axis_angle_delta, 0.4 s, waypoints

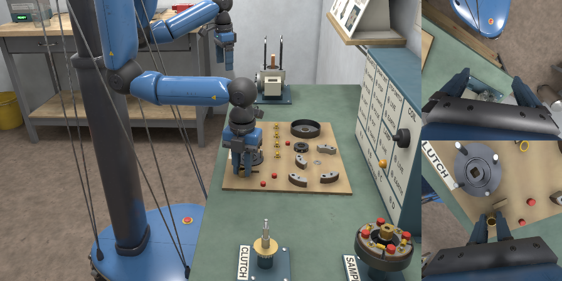R 368 -264 30, -1 0 -100, 97 -25 -1, 22. L 259 284 154, 0 0 -100, -44 90 0, 94. Base. Camera 438 -1113 593, -15 86 -48, 99 15 -5

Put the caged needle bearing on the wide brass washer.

right position: 0.3 -1.5 4.5; gripper: 1.2
left position: 0.0 0.0 0.0
base: 0.0 0.0 0.0
